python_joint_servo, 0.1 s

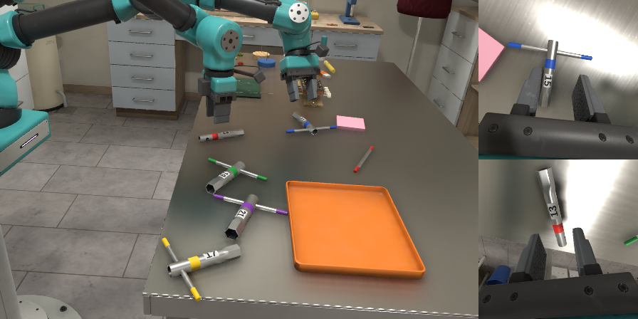R joints -34 60 76 -20 57 14, 665 131 68, 1 0 -100, 55 -84 1, 37. L joints 3 64 36 10 67 109, 868 281 87, 25 -46 -85, -89 -47 0, 42. Camera 847 -890 497, -10 88 -47, 99 15 6
right.servo_j([-0.593, 1.054, 1.318, -0.353, 0.996, 0.237])
right.gripper.move(0.037)
left.servo_j([0.060, 1.114, 0.622, 0.167, 1.168, 1.902])
left.gripper.move(0.042)

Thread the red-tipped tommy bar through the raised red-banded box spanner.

right.servo_j([-0.597, 1.063, 1.305, -0.350, 1.001, 0.239])
left.servo_j([0.055, 1.080, 0.668, 0.167, 1.158, 1.904])
